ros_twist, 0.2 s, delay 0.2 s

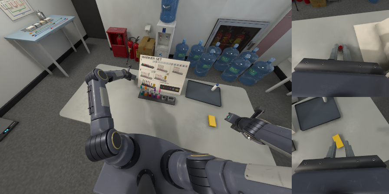R 372 -424 207, 57 -23 -79, -37 -93 0, 25. L 746 319 21, 66 -17 -73, -25 -97 0, 14. Base. Head 14 56. Camera 42 17 760, 54 14 -83, 24 -97 0

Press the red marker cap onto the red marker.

right_twist: {linear: {x: 0.000, y: 0.000, z: 0.000}, angular: {x: 0.00, y: 0.00, z: 0.00}}
right_gripper: {position: 0.025}
left_twist: {linear: {x: -0.067, y: 0.002, z: 0.204}, angular: {x: 0.00, y: 0.00, z: 0.00}}
left_gripper: {position: 0.000}
cmd_vel: {linear: {x: 0.000, y: 0.000}, angular: {z: 0.00}}
head: {pan: 0.00, tilt: 0.00}
